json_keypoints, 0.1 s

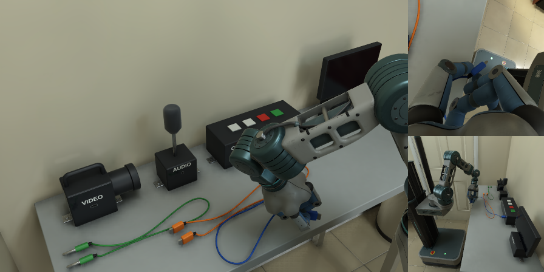R 383 48 67, -10 -53 -84, -93 36 -11, 3, tips 0 -19 160, -15 0 130, 0 3 149, 23 0 97. Base. Camera -98 526 785, 72 -34 -60, -44 -90 -2
{"arm": {"points": [395.3, 111.9, 168.5, 393.7, 44.2, 68.8, 372.2, 52.5, 66.2], "thumb": [0.0, -19.3, 160.0], "index": [-14.9, 0.0, 129.5], "middle": [0.0, 2.9, 149.0], "ring": [22.6, 0.0, 96.9]}, "base": [0.0, 0.0, 0.000]}

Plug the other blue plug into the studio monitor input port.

{"arm": {"points": [409.6, 88.7, 178.2, 393.1, 29.5, 74.7, 376.0, 39.8, 73.5], "thumb": [0.0, 1.4, 149.4], "index": [-17.2, 0.0, 126.7], "middle": [0.0, -14.7, 135.2], "ring": [23.4, 0.0, 98.3]}}
